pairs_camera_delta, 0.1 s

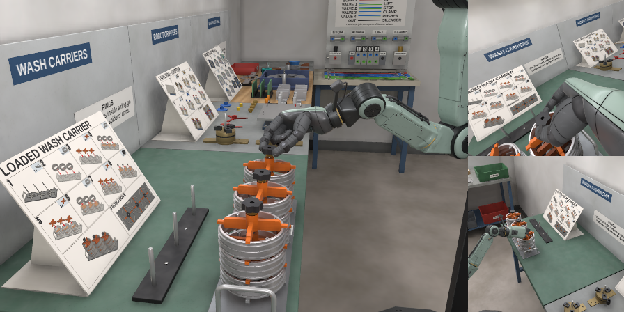R 91 -21 1058, -67 70 -26, -59 -28 76, 18, tips 20 29 149, 20 78 150, 9 54 77, -14 51 68. Base. Camera 543, -2 -94 -35

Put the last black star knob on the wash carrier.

position x=-1 y=+2 z=+0 rotation rx=+0.6 ry=+9.0 rz=+3.0 grip=-15 thumb thumb_x=+0 thumb_y=+11 thumb_z=-2 index index_x=+2 index_y=-11 index_z=-3 middle middle_x=+0 middle_y=+0 middle_z=-1 ring ring_x=+0 ring_y=+1 ring_z=-1 | base forward=+0 left=+0 turn_left=+0.0
